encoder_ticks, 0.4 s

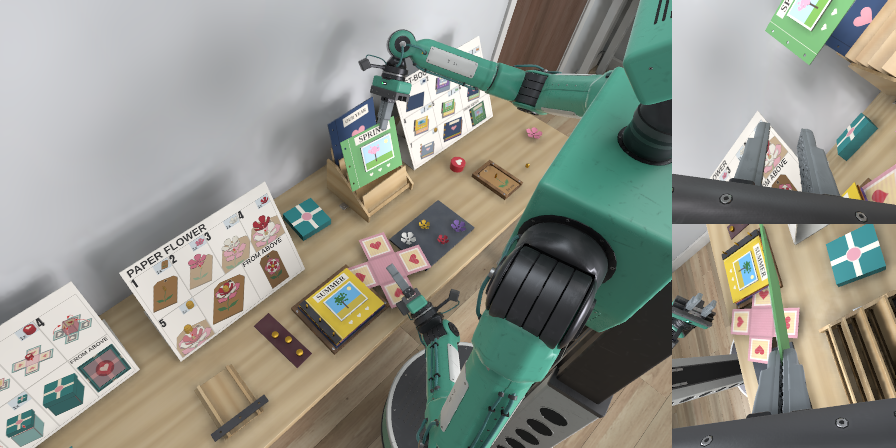R joints 41 36 -34 85 -95 97 -34, 603 -222 1137, -18 57 -80, 87 -29 -40, 1. L joints -5 22 -65 82 56 65 69, 378 42 957, 92 -27 30, 15 -47 -87, 26. Torso joints 911. Base. Camera 112 671 2068, 34 -48 -81, -80 -60 1
2515,2454,1659,3011,972,3152,1659,1,1993,2294,1311,2986,2685,2792,2832,26,911,0,0,2048

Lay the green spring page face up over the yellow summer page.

2493,2363,1643,2940,1012,3162,1795,0,2019,2270,1285,2950,2598,2811,2761,26,911,0,0,2048
